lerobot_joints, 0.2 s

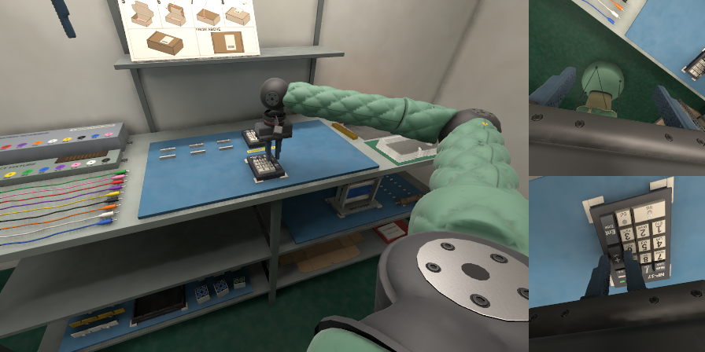R joints 75 81 -70 119 90 -96 -121, 611 -497 57, 0 0 -100, 36 93 0, 21. L joints 125 25 -88 97 -57 102 -104, 641 -27 436, 0 0 -100, 0 -100 0, 110. Torso joints 487. Base. Camera 127 -60 461, 62 -51 -60, -64 -77 0
{"right_j1.pos": 75.5, "right_j2.pos": 80.9, "right_j3.pos": -70.0, "right_j4.pos": 119.4, "right_j5.pos": 90.4, "right_j6.pos": -95.7, "right_j7.pos": -121.0, "right_grip.pos": 19, "left_j1.pos": 124.8, "left_j2.pos": 25.4, "left_j3.pos": -87.9, "left_j4.pos": 97.3, "left_j5.pos": -56.5, "left_j6.pos": 101.5, "left_j7.pos": -103.9, "left_grip.pos": 100, "t1.pos": 486.9, "forward.pos": 0.0, "left.pos": 0.0, "turn_left.pos": 0.0}

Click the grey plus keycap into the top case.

{"right_j1.pos": 75.9, "right_j2.pos": 80.9, "right_j3.pos": -69.6, "right_j4.pos": 119.4, "right_j5.pos": 90.9, "right_j6.pos": -96.4, "right_j7.pos": -120.9, "right_grip.pos": 0, "left_j1.pos": 124.8, "left_j2.pos": 25.4, "left_j3.pos": -87.9, "left_j4.pos": 97.4, "left_j5.pos": -56.5, "left_j6.pos": 101.5, "left_j7.pos": -103.9, "left_grip.pos": 100, "t1.pos": 486.9, "forward.pos": 0.0, "left.pos": 0.0, "turn_left.pos": 0.0}
